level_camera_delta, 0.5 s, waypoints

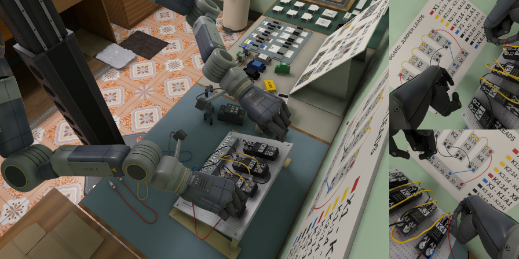R 64 595 213, 46 86 -20, 82 -50 -26, 0, tips 18 39 105, 20 50 106, 6 45 63, -10 43 56, -22 42 51. L 180 547 368, 53 78 -34, -36 57 74, 9, tips 18 -30 106, 18 -64 107, 6 -43 74, -10 -40 66, -21 -39 59. Base. Camera 734, -4 80 59, 100 5 0

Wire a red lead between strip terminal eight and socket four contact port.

R499498501500500501506t499491502i498514501m500499507r500497508l501497507 L501501499500500500501t500499500i500499501m500500500r500500500l500499499 B500500500
